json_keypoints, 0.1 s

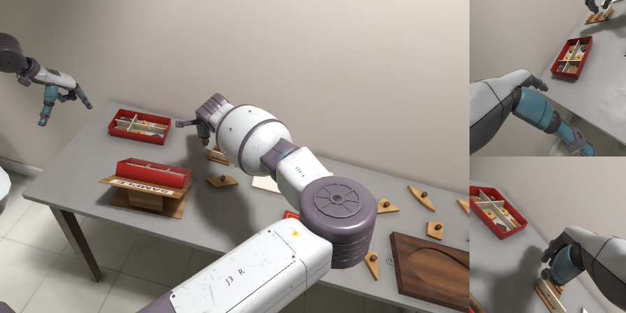R 834 45 82, 10 -2 -99, 76 64 6, 13, tips 21 41 153, 34 75 155, 9 75 155. L 638 496 79, -7 2 -100, -97 22 7, 105, tips 70 38 134, 34 -130 154, 8 -44 91. Base. Camera 192 -356 802, 64 27 -72, 52 -84 14
{"right": {"points": [822.5, 47.8, 201.2, 821.7, 34.1, 80.8, 847.1, 55.6, 82.8], "thumb": [21.2, 41.2, 153.0], "index": [34.1, 74.7, 154.8], "middle": [9.2, 75.1, 154.9]}, "left": {"points": [646.0, 494.3, 199.0, 577.1, 510.5, 83.7, 698.6, 482.4, 74.9], "thumb": [69.9, 38.3, 133.5], "index": [33.5, -129.7, 153.7], "middle": [7.9, -44.4, 90.5]}, "base": [0.0, 0.0, 0.000]}

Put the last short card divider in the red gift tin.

{"right": {"points": [829.2, 14.0, 201.2, 826.1, 0.6, 80.8, 854.7, 17.6, 82.8], "thumb": [21.2, 40.5, 153.0], "index": [34.1, 74.8, 154.8]}, "left": {"points": [646.2, 494.3, 199.0, 577.3, 510.6, 83.7, 698.6, 482.5, 74.9], "thumb": [69.9, 39.2, 133.0], "index": [33.0, -129.6, 153.6], "middle": [7.9, -44.4, 90.4]}, "base": [0.0, 0.2, 0.000]}
